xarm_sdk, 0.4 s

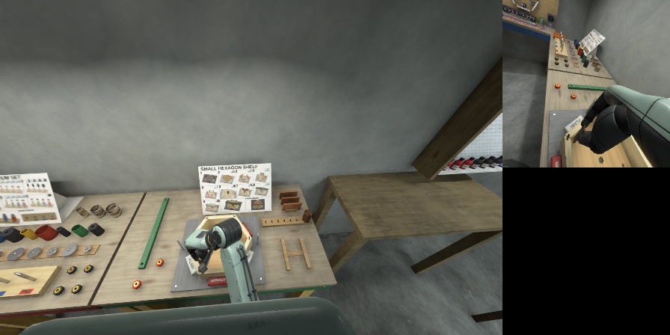R -150 345 197, -9 -18 -98, -82 57 -3, 1, tips 20 42 148, 22 70 150, 9 54 76, -13 52 67. Base. Head 86 42. Camera 36 83 902, 5 74 -67, 100 -7 0
arm.set_servo_cartesian([-149.7, 345.2, 197.2, -178.2, -11.2, -125.3])
arm.set_gripper_position(8)
arm.move_thumb(19.5, 42.0, 148.0)
arm.move_index(22.2, 69.9, 149.8)
arm.move_middle(8.5, 54.5, 76.0)
arm.move_ring(-13.4, 51.7, 67.0)
base.move(0.0, 0.0, 0.0)
head.move(86.0, 42.0)

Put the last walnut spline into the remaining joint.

arm.set_servo_cartesian([-167.7, 336.4, 193.0, -178.7, -12.0, -123.2])
arm.set_gripper_position(0)
arm.move_thumb(22.9, 58.3, 142.6)
arm.move_index(24.4, 54.4, 143.9)
arm.move_ring(-13.3, 50.9, 67.5)
base.move(0.1, 0.0, 0.0)
head.move(85.9, 42.0)
